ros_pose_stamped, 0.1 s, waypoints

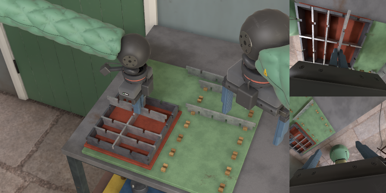R 730 -122 1070, 0 0 -100, 0 -100 0, 110. L 756 250 825, 0 0 -100, 95 31 0, 5. Camera 212 -398 1708, 47 53 -70, 71 -70 -5
right_pose: {position: {x: 0.7297, y: -0.1218, z: 1.0697}, orientation: {x: 1.000, y: 0.000, z: -0.001, w: 0.001}}
right_gripper: {position: 0.1100}
left_pose: {position: {x: 0.7563, y: 0.2496, z: 0.8246}, orientation: {x: 0.587, y: 0.810, z: 0.000, w: 0.000}}
left_gripper: {position: 0.0046}

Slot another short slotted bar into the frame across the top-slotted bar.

right_pose: {position: {x: 0.7297, y: -0.1223, z: 1.0697}, orientation: {x: 1.000, y: 0.000, z: 0.000, w: 0.001}}
left_pose: {position: {x: 0.7546, y: 0.2510, z: 0.8227}, orientation: {x: 0.575, y: 0.818, z: 0.002, w: -0.004}}
left_gripper: {position: 0.0000}
